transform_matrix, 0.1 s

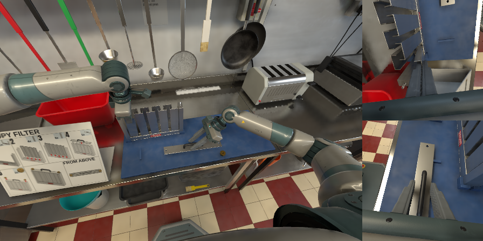R 520 -156 49, 2 63 -78, 100 -3 0, 36. L 591 123 228, 23 12 -97, -97 2 -23, 1. Base. Head -12 49. Camera 133 -17 708, 64 -13 -75, -20 -98 0
right matrix: 0.022 1.000 0.016 0.520 0.780 -0.027 0.625 -0.156 0.625 -0.001 -0.780 0.049; gripper: 0.036
left matrix: 0.010 -0.972 0.234 0.591 -0.993 0.018 0.116 0.123 -0.117 -0.234 -0.965 0.228; gripper: 0.001
base: 0.000 0.000 0.000
head: -0.202 0.851

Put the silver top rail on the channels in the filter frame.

right matrix: 0.020 1.000 0.016 0.520 0.778 -0.025 0.628 -0.154 0.628 0.000 -0.778 0.047; gripper: 0.000
left matrix: 0.010 -0.971 0.238 0.586 -0.993 0.018 0.116 0.119 -0.117 -0.237 -0.964 0.226; gripper: 0.000
head: -0.199 0.851
